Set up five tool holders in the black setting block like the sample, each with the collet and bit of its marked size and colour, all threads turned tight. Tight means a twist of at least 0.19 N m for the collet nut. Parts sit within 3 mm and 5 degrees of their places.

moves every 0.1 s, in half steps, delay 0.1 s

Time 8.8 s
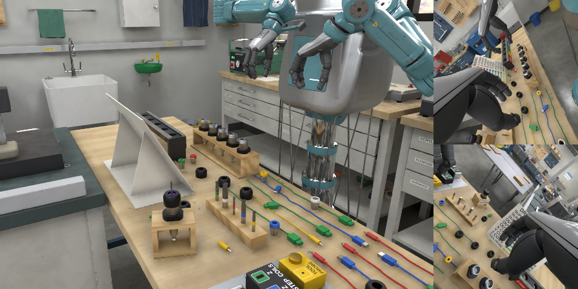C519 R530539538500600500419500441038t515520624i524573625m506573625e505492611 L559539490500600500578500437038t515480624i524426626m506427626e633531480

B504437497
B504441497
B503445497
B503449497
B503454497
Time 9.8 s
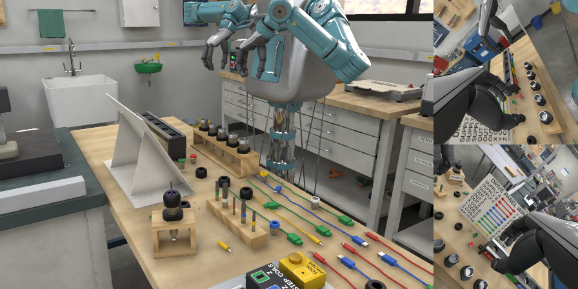C519 R498539587500600500418500443038t515520624i524573625m506573625e474492659 L525539538500600500576500435038t515480624i524426626m506427626e599531526

B501489499
hold
hold
hold
hold
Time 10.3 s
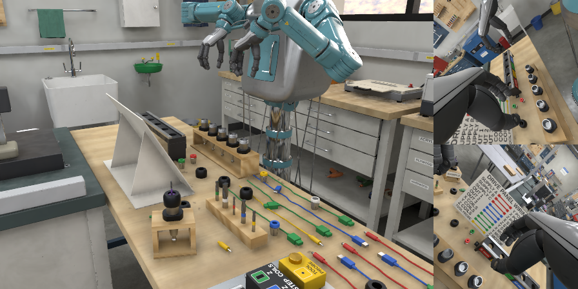C519 R495539591500600500418500443038t515520624i524573625m506573625e471492664 L522539542500600500576500435038t515480624i524426626m506427626e596531530

hold
hold
hold
hold
R500502500 L500502500
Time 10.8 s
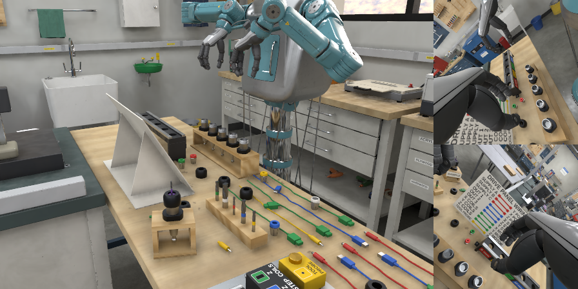C519 R495539591500600500418500443038t515520624i524573625m506573625e471492664 L523539542500600500576500435038t515480624i524426626m506427626e596531530

R500512500e498532498 L500512500e504506496
R500524500e498558496 L500524500e507514495
R500536500e498572496 L500536500e507526493
R498544500e498576496 L498544500e507534493
R500554500e499584494 L498554500e509540495
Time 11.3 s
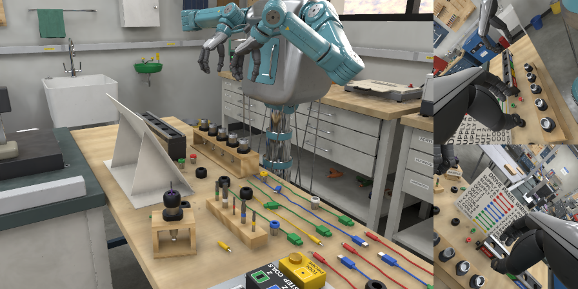C519 R495545591500600500418500443038t515520624i524573625m506573625e471506663 L523545542500600500576500435038t515480624i524426626m506427626e598536529

R500552498e501576494 L500550500e507540495
R500548498e499570494 L500548500e504540496
R500544500e498566496 L500544498e505538494
R500544500e499564494 L500544500e505538494
R498544500e499562494 L500544500e503538494
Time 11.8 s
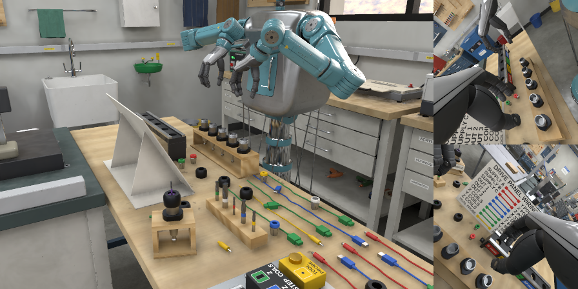C519 R495559591500600500418500443038t515520624i524573625m506573625e471525661 L522559541500600500576500435038t515480624i524426626m506427626e600547527

R500540500e499560494 L500540500e501538494
R500542500e499560492 L500540500e501536494
R500542500e499560492 L500542500e501538494
R500542500e499560492 L500542500e501538494
R500544500e499564492 L500542500e503536494
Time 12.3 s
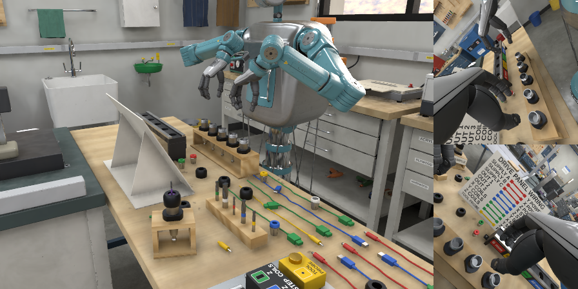C519 R495569591500600500418500443038t515520624i524573625m506573625e470538660 L522569542500600500576500435038t515480624i524426626m506427626e600555526

R500544500e501564492 L500544500e503536494
R500540500e499558492 L500542500e503534494
R500538500e497548492 L500538500e503532492
R500538500e493540491 L500538500e503532492
R502534500e489530489 L502534500e503530492
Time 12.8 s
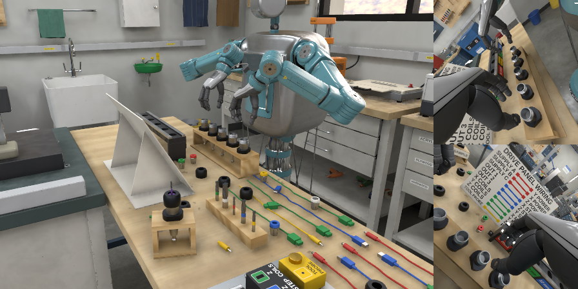C519 R495580591500600500418500443038t515520624i524573625m506573625e470554658 L522580542500600500576500435038t515480624i524426626m506427626e601565525

R502524500e489522489 L502524500e501524490
Le501510492
hold
hold
hold
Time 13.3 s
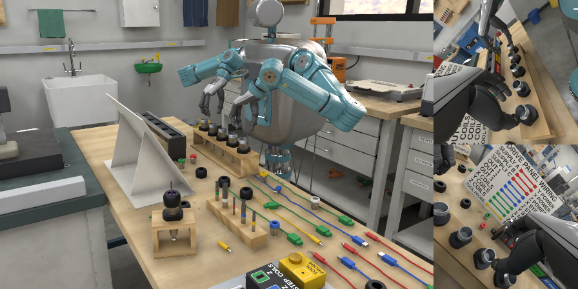C519 R495585591499600500418500443038t515520624i524573625m506573625e468558656 L523585542500600500576500435038t515480624i524426626m506427626e602569523

hold
R498520498e495494508 L496520498
R496536498e491490511 L496536498
R496544500e489490513 L496544498
R498544500t500503500i500497500m500498500e491492511 L498546500t500498501i500503500m500502500
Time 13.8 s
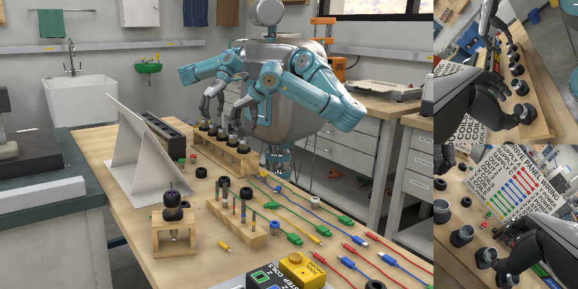C519 R495588590499600500418500443038t515520624i524573625m506573625e467557657 L522588541500600500576500435038t515480624i524426626m506427626e602570523

R498540500t500504500i500498500e491486507 L500540500t500497500i500502500m500502499
R500532500t500502500i500498500e494484503 L500532500t500491499i499505499m500505498
R500518500t500506500i500495500m500493500e496482502 L500518500t500496500i500505500m500505500
R500506498498502498500i500495500m500495500e496482502 L500506500500502500500t500492500i500505500m500510500
Ri500495500m500495500e496482500 L500502500t500503501i500504501m500503501
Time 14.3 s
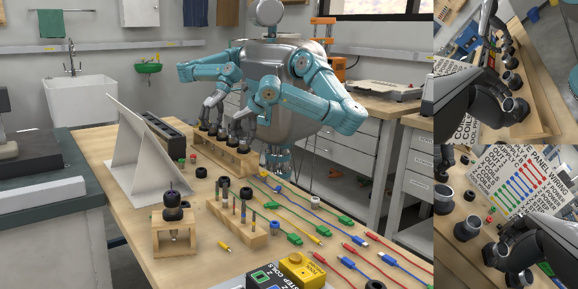C519 R494598590499600500418500443032t515524624i524570625m506570625e465554658 L522598541500600500576500435028t515474624i523431625m506431624e605573525

R500500500500500500500t500499500i500495500m500495500 L498502500500500500500t500501500i500501500
Rt500505499i500498499m500498499 Lt501490497i499505498m500503498
R500498500t501515496i499494498m500494497 L500496500t502480494i499509497m500508496
R500478500t502525492i498490497m500491496e498480498 L502472500
R500452500t503527490i498488496m500489495e496452498 L500444500i499509497m500508497
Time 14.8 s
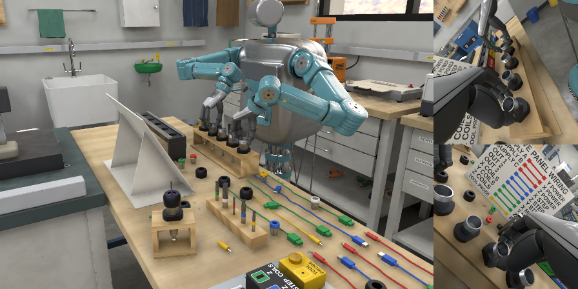C519 R494598590500600500417500444025t515526624i524566625m506565625e465551658 L522598541500600500576500435024t515473624i524434625m506435625e604574525

R500434500t503526491i498487496m500488495e496426500 L500426500t501481494i498511497m500509497
R502426500e500416500 L500418502t502478493i498512496m500510496
R500428502t502524492e500430504 L496418504500494500500t502477492i498512496
R494434503500498500500e499438512 L485424509500486500500m500510495
R477446510500492500500e489446533 L459434524500476500500
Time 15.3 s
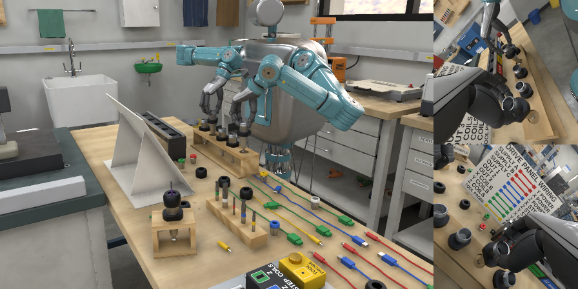C519 R494582590500600500417500444023t516528624i524566625m506565625e464535658 L521580541500600500577500436023t516472624i524434625m506435625e599568522

R456454520500486500500e476460558 L434440540500468500500
R430466533500478498500e466486583 L412450552500462500500
R412470540500474498500e460508603 L402458557500458502500
R405474543500474500500e466518605 L398468560500456502500
R403478545500474500500 L395476562500456502500
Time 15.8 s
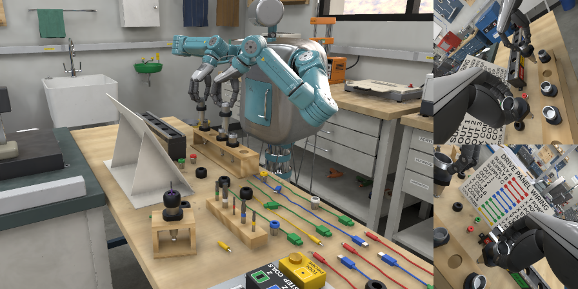C519 R480572596501600500427500432023t515528624i524566625m507565625e458528675 L503566552501600500592499461022t516472624i524434625m507435624e575564521

R401484544500472500500 L393484562500458502500
R399488546500472500500 L393490562500458502500
R399490546498472502500 L395496562500456502500
R401494544498474502500 L395502562500456502500
R407500543500474500500 L400514560500458502500
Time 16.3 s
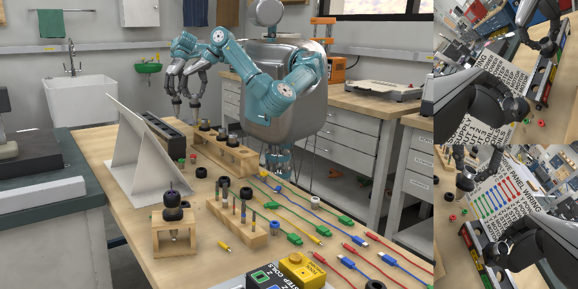C519 R451568609500600500448500414023t515528624i524566625m507565625e454535704 L473563570501600500600499504022t516472624i524434625m507435624e540557536

R414504540500476500500e504512541 L408526553500462502500
R435512530500480502500e503510526 L434536538500468502500e457498548
R458516518500486502500 L462538522500476502500e480496524
R483510508 L485524509500488502500e495498506
R496500502 L496508502500496502500
